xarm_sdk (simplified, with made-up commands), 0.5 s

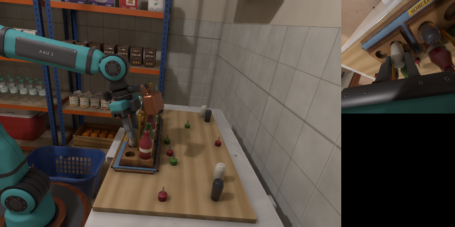R 484 -1 107, 30 -11 -95, 34 94 0, 30. Camera 603 -657 472, 0 92 -39, 99 4 9
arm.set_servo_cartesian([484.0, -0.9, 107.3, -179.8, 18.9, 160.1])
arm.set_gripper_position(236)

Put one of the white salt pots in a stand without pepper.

arm.set_servo_cartesian([484.4, -0.6, 92.2, -179.8, 18.9, 160.1])
arm.set_gripper_position(174)
